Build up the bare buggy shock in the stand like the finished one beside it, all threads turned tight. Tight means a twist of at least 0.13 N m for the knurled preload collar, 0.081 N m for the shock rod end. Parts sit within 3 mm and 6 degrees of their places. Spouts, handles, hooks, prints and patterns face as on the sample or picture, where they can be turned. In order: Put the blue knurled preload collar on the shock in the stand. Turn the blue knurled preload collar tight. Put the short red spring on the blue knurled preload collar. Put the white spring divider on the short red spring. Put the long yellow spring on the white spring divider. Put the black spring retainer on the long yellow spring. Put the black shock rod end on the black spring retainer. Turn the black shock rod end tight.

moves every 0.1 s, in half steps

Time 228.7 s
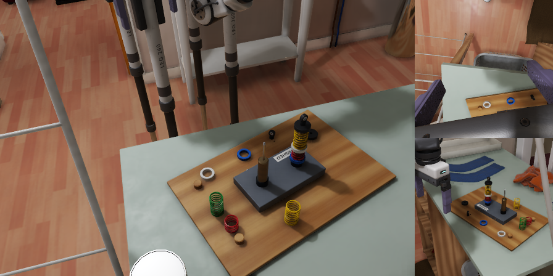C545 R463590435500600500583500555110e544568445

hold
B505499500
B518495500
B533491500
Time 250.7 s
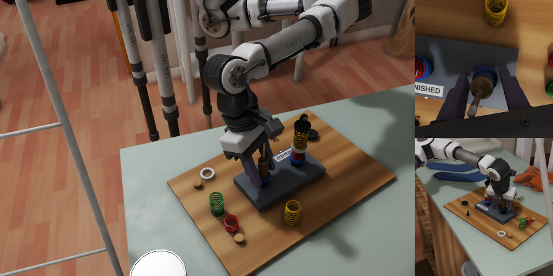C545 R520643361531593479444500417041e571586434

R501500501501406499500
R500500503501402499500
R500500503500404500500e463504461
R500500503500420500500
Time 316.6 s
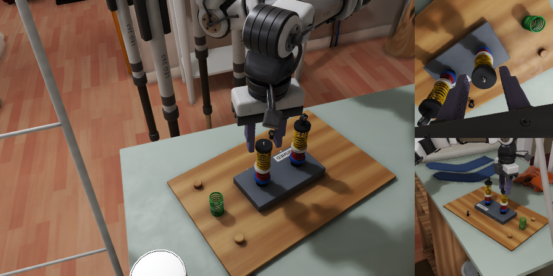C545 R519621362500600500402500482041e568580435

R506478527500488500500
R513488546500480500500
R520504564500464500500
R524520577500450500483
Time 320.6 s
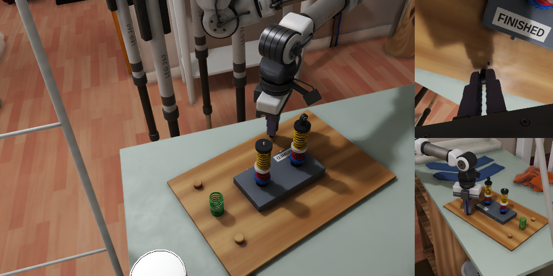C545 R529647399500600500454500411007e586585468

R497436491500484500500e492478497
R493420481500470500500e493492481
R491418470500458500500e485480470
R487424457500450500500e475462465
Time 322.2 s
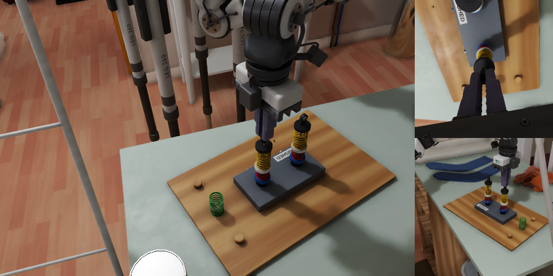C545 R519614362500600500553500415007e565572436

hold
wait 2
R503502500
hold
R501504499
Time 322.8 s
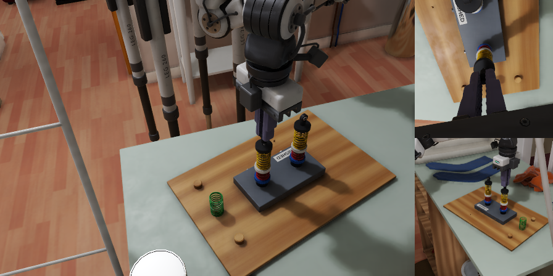C545 R519614362500600500553500415007e566573437

R500506500
R500508500
R500508500
R500500500
hold
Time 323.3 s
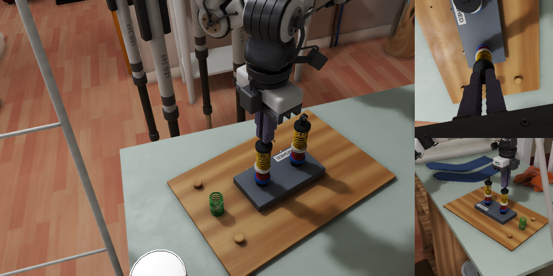C545 R519615362500600500553500415007e566573437

hold
hold
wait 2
R499500501499502501500
R500502500499514501500
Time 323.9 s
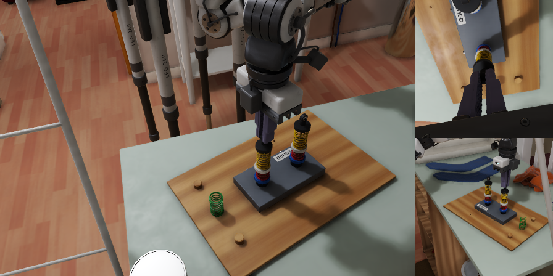C545 R519615362500600500552500414008e566573437

R500504500500532500500
R500506500500560500500
R501508501500582500500
R500508503500596500500
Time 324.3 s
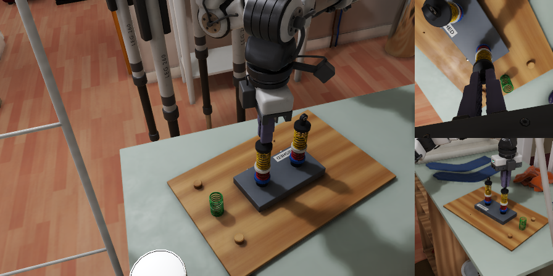C545 R519615361500600499506499400007e567576435

R500508503500602500500
R499508501500602500500
R497510503501602499500
R499510501501604499500
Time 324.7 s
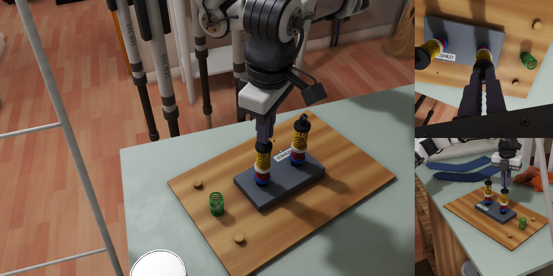C545 R519615361500600499435500424008e568582433

R499510501500604500500e502514493
R501510501501604501500e503508500
R501510501500602500500e504510499
R501510501500596500500e503498503
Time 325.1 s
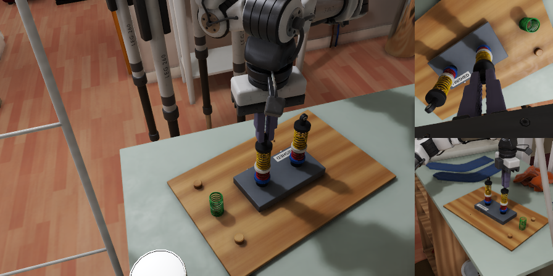C545 R519615361500600499401500490008e568584432

R501510504501586499500e501500501
R501510504501562499500e503508500
R501510504503538500500
R501510504501518501500
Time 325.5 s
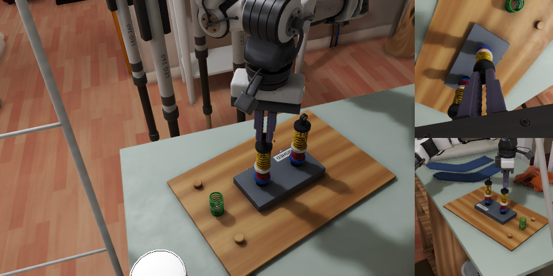C545 R519615361500600499404500529007e568584432

hold
R503510503503502500500
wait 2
R503508503
R503504503
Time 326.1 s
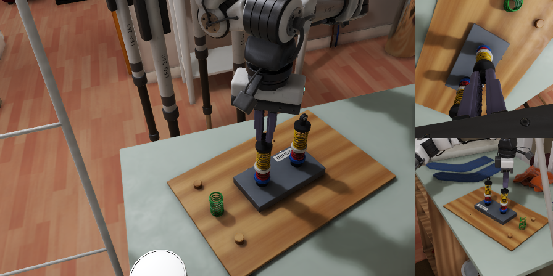C545 R519615361500600499405500530007e568584432

R501500504
R501496504
R501500501500500500500
hold
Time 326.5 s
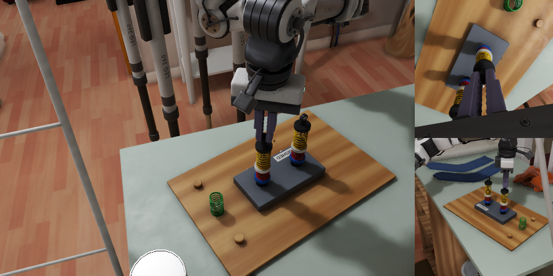C545 R519615361500600499405500530007e568584432

hold
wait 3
R503500503503500500500
R503500503503506500500
R503500503501530499500
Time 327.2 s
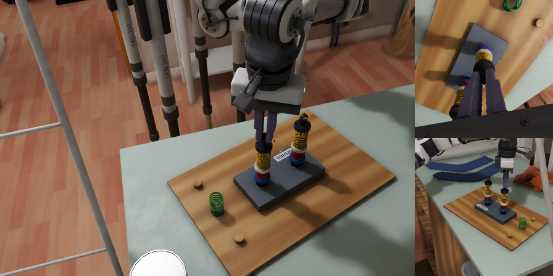C545 R519615361500600499405500532007e568584432

R501500501501560499500e497488503
R501500501501582499500
R503500503500594500500
R503500503500600500500e500496503
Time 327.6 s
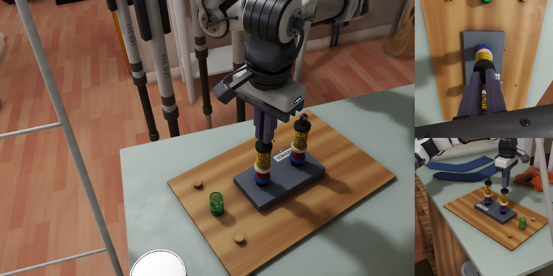C545 R519615361500600500437500577007e568585432

R503500503499600499500
R503500503499600499500e500506497
R501500501501600499500e497494500
R501500501501600499500e499494501
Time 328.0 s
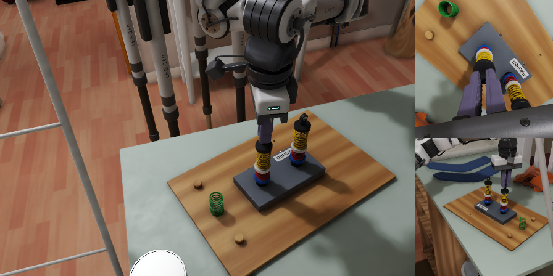C545 R519615362499600500506500600007e568584432

R504500502499600499500
R503500500499600499500e500496503
R503500500499600499500e498490504
R503500500499598499500
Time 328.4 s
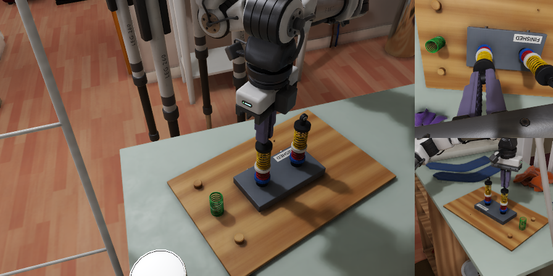C545 R519615362500600500572500569007e568583432

R503500500499598499500e500496503
R503500500499600499500
R503500500499598499500e502508496
R503500500500588500500
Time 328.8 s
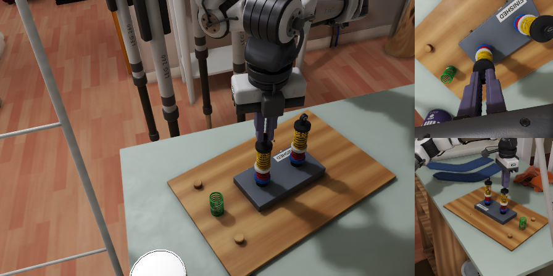C545 R519615362500600500600500502007e568585432

R503500500500574500514
R501500499499548499500
R501500499499522499500
hold
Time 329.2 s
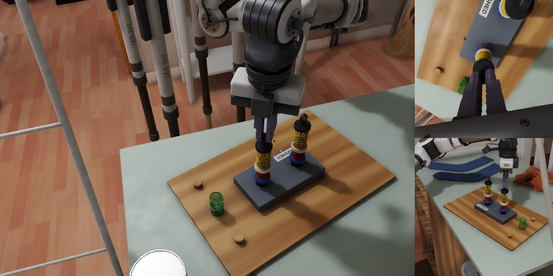C545 R519615362500600500593500464010e568587430

R500500500500496500500
R500500500500466500500
R500500500500432500500
R500500500500408500500
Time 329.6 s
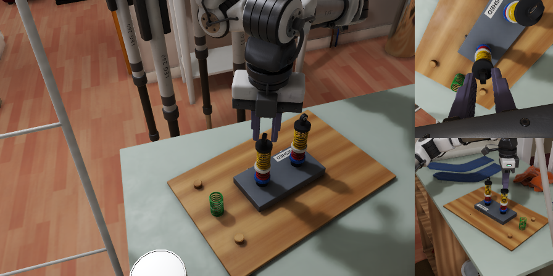C545 R519615362500600500599500489021e568585431

R500500500500396500500
R499500501501390501500
R500500500501390501500
R500500500500390500500
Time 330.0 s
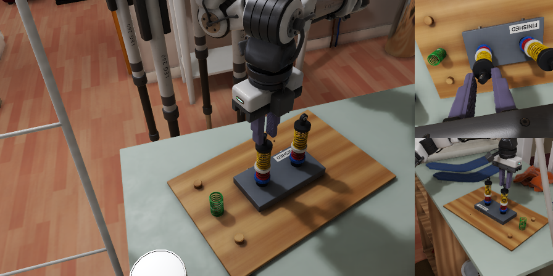C545 R519616362500600500577500564021e567580434

R500500500500390500500
R500500500500390500500
R500500500500390500500e497490506
R500500500500390500500
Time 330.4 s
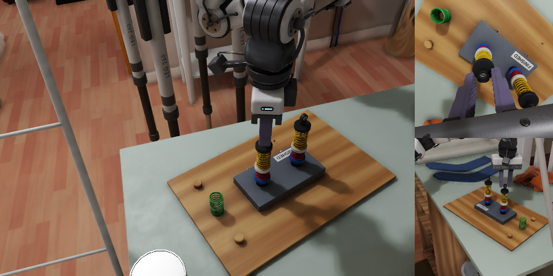C545 R519616362500600500505500600021e566575436

R500500500500390500500e501504499
R499498501500390500500
R499500501501392501500e500500500
R500500500500402500500e501504499
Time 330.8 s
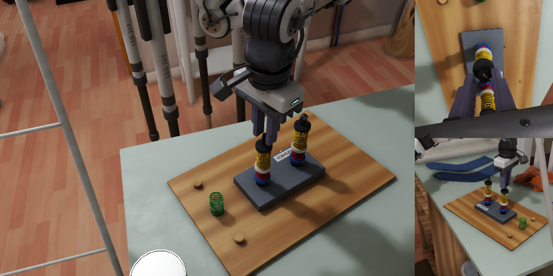C545 R519615362500600500430500572021e566574436

R500502500500418500486
R499500499500448500500
R500498500500476500500
R500500500500492500500
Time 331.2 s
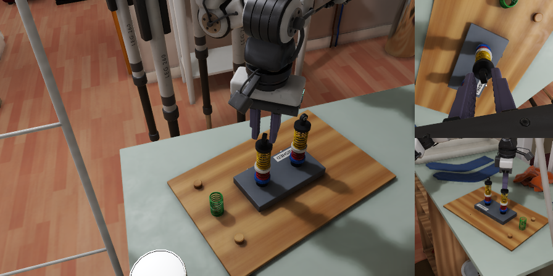C545 R519615362500600500407500537021e566573437

hold
hold
hold
hold
R500500500500500500497
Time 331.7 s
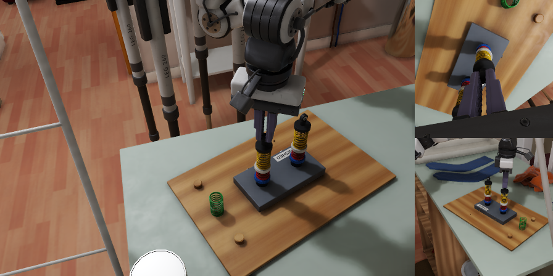C545 R519616362500600500407500536007e566573437

hold
hold
R500500500500534500500
R500500500500572500500
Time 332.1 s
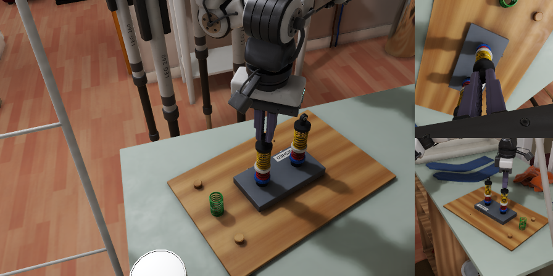C545 R519616362500600500411500545007e566574436

R500500500499594501500
R500500500499604501500
R500500500500608500500
R500500500500610500500
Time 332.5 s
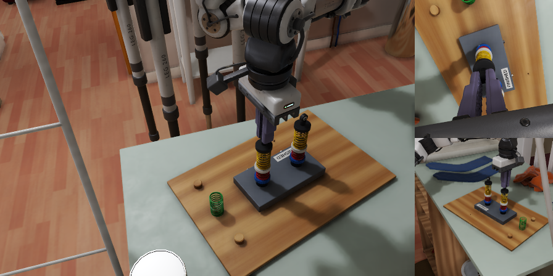C545 R519616362500600500466500594007e567580433

R500500500499610501500
R500500500499610501500e503512497
R501500501500610500500e500500500
R501500501500610500500
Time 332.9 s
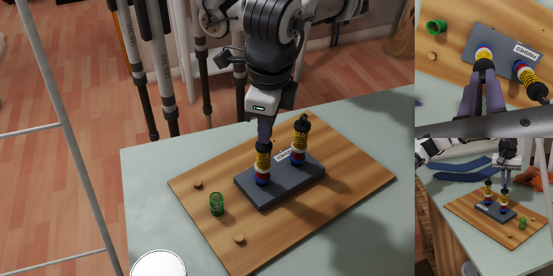C545 R519616361500600500546500589007e568583432

R501500501500610500500e501496504
R501500501500610500500
R501500501500610500500e501502501
R501500501500608500500e500494503
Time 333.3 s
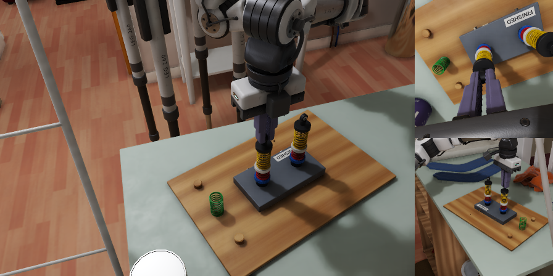C545 R519616361500600500597500526007e568584432

R501500501500598500500
R501500501500582500514e501506499
R501500501500552500500
R501500501500524500500
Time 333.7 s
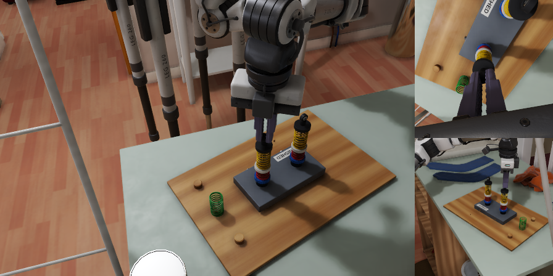C545 R519616361500600500594500467007e568584432

R501500501500508500500
R501500501500496500500
R500500500500466500500
R499500499500432500500
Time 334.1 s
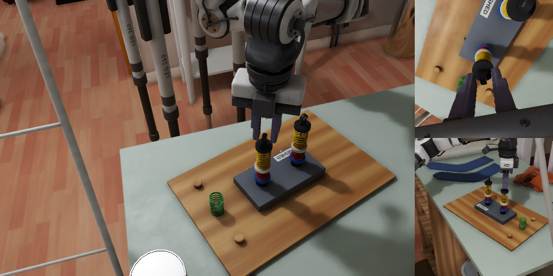C545 R519616362500600500596500474021e568584432

R500500500500408500500
R500500500500396500500
R500500500500390500500
R500500500501390501500
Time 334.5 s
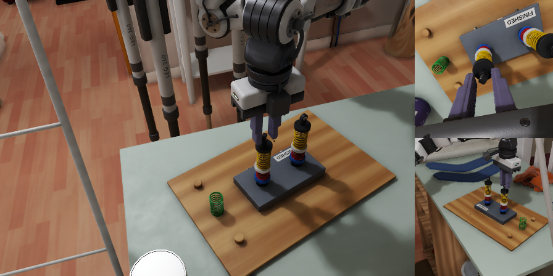C545 R519616361500600500589500547021e567579434

R499500501501390501500
R500500500500390500500e497484508
R500500500500390500500e500494503
R500500500500390500500e500496503
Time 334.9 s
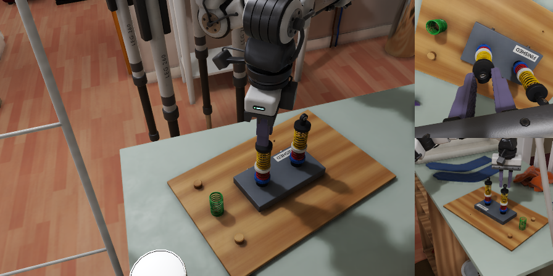C545 R519616362500600500526500597021e567575436

R500500500500390500500e500500500
R500500500501390501500e500500500
R500500500501390501500e501504499
R500500500500392500500
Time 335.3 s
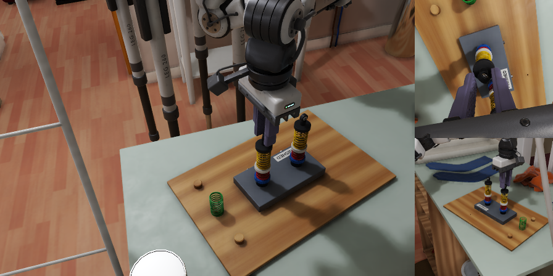C545 R519616362500600500446500584021e567575436

R499500501500402500500e500502500
R500498503500418500486e502508496
R500500500500448500500
R501500499500476500500
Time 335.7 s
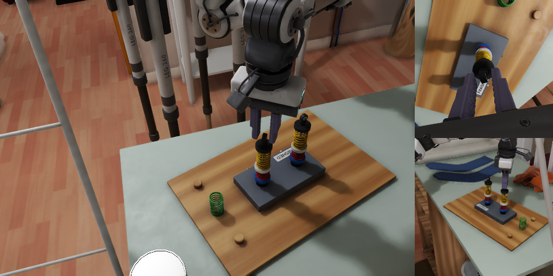C545 R519616362500600500408500539016e567575436

R500500500500492500500
hold
hold
R500500500500500500497
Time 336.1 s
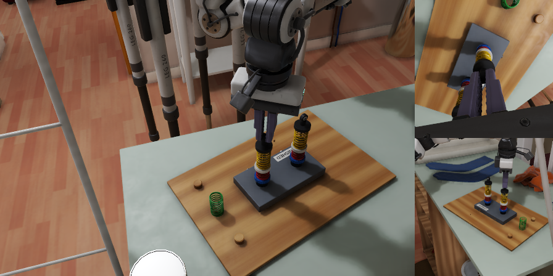C545 R519616362500600500407500536007e566574436

R500500500500500500506
hold
hold
R500500500500536500500
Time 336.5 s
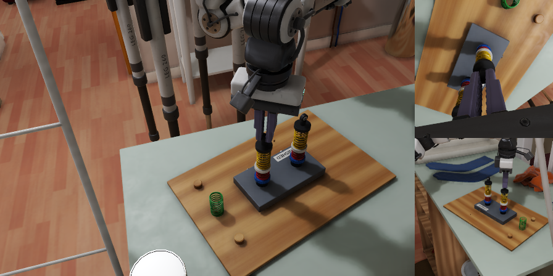C545 R519616362500600500407500536007e566574436

R500500500500572500500
R500500500500592500500
R500500500500602500500
R500500500500608500500
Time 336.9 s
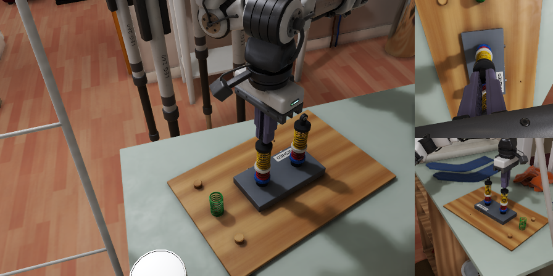C545 R519616362500600500447500585007e568580434

R500500500500610500500
R501500501500610500500
R500500500500610500500e501500501
R500500500500610500500
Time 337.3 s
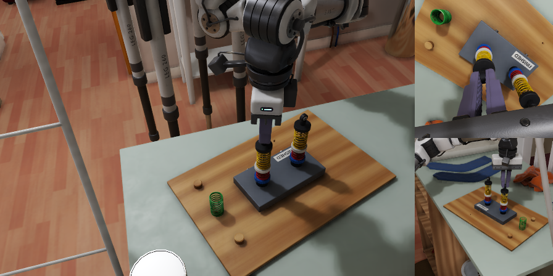C545 R519616361500600500527500596007e568584432

R500500500500610500500e500498503
R501500501500610500500e501496504
R501500501499610501500
R501500501500610500500e501496504
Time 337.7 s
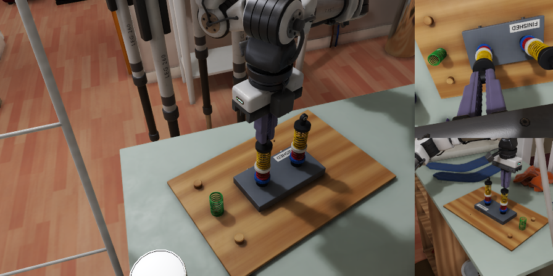C545 R519616361500600500589500545007e568584432

R501500501499608499500
R501500501499598499500e501506499
R501500501500584500514
R501500501500554500500
